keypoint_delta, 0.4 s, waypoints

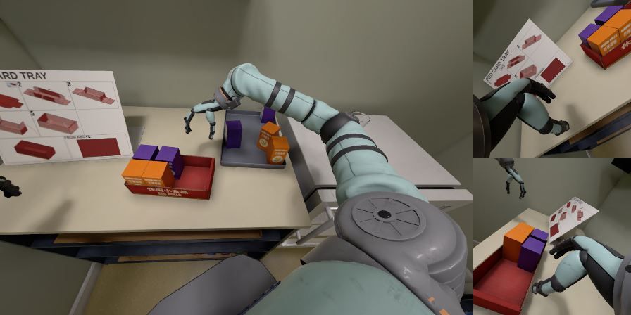R -94 338 383, -17 92 -36, -97 -9 23, 62, tips 13 1 104, 18 76 106, 3 76 105. L -457 342 131, 0 100 0, 17 0 -99, 49, tips 13 -9 104, 17 -71 105, 3 -70 105. Base. Head -30 43. Camera 504, 5 76 65, 100 -7 0

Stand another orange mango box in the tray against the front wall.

R657503571469484470491493504t500500500i500500500m501501500 L500500500499500505501500496t500500500i500501500m500500500 B500500500
